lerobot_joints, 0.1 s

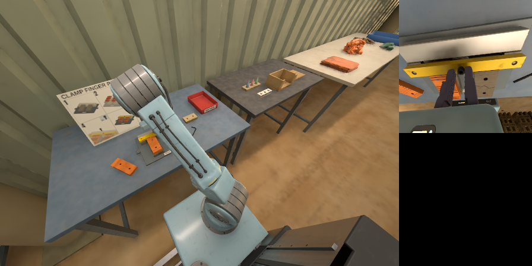R joints -26 39 -28 101 9 55 146, 575 58 66, -1 0 -100, 10 -100 0, 19. Torso joints 500. Base. Camera 5 142 635, 55 -36 -76, -55 -84 0
{"j1.pos": -25.7, "j2.pos": 39.0, "j3.pos": -28.1, "j4.pos": 100.6, "j5.pos": 9.2, "j6.pos": 54.8, "j7.pos": 146.2, "grip.pos": 26, "t1.pos": 500.4, "forward.pos": 0.0, "left.pos": 0.0, "turn_left.pos": 0.0}

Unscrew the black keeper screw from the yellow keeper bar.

{"j1.pos": -26.4, "j2.pos": 39.0, "j3.pos": -28.9, "j4.pos": 100.9, "j5.pos": 9.9, "j6.pos": 54.4, "j7.pos": 148.2, "grip.pos": 26, "t1.pos": 500.4, "forward.pos": 0.0, "left.pos": -0.1, "turn_left.pos": 0.0}
